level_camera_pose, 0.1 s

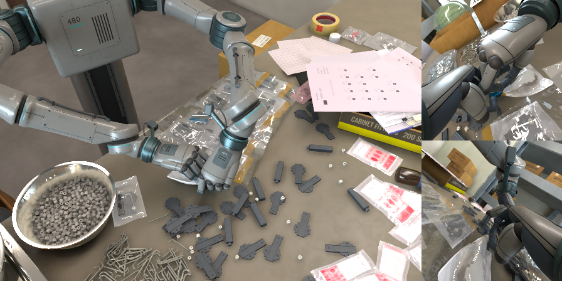R -49 740 553, 58 79 -19, 76 -61 -24, 0, tips 16 40 104, 21 50 102, 7 32 70, -8 29 64, -17 31 56. L -35 759 538, -9 98 17, 51 -10 85, 4, tips 17 -30 104, 18 -65 105, 7 -33 70, -8 -29 64, -18 -31 57. Camera 1562, -4 74 67, 100 5 0
R488685388558579481576439476000t500500500i500500500m500500500r500500500l500500500 L491690385491598517551490585004t500500500i500500500m500500500r500500500l500500500

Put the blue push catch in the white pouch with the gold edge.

Rt502507496i501495496r499500498l500500501 L492690384491598517551490585005t500502500i500499500r500500499l501500500
